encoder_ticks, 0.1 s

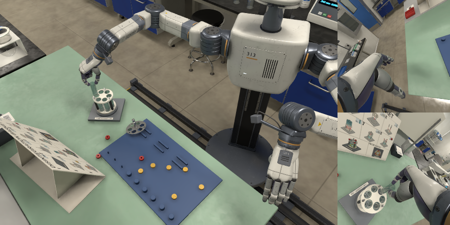R joints 88 113 -81 103 64 -67 44, 345 -705 186, 3 -8 -100, 64 -77 8, 10, tips 14 29 124, 15 63 125, 7 45 62, -10 43 56, -22 42 51. L joints 80 30 -60 100 52 -98 56, 608 112 230, 0 0 -100, -100 0 0, 96, tips 15 12 123, 21 -106 124, 4 -106 125, -13 -107 122, -28 -104 102. Torso joints 625. Base. Camera 1084 14 1008, -61 -28 -74, -37 93 -6
3044,3339,1132,3222,2773,1290,2550,10,14,29,124,15,63,125,7,45,62,-10,43,56,-22,42,51,2961,2393,1371,3183,2636,934,2683,96,15,12,123,21,-106,124,4,-106,125,-13,-107,122,-28,-104,102,625,0,0,2048

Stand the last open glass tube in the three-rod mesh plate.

3045,3339,1136,3222,2775,1286,2548,0,15,41,121,17,51,121,7,45,62,-10,42,56,-22,42,51,2961,2393,1371,3184,2636,934,2683,96,15,12,123,21,-106,124,4,-106,125,-13,-107,122,-28,-104,102,625,0,0,2048
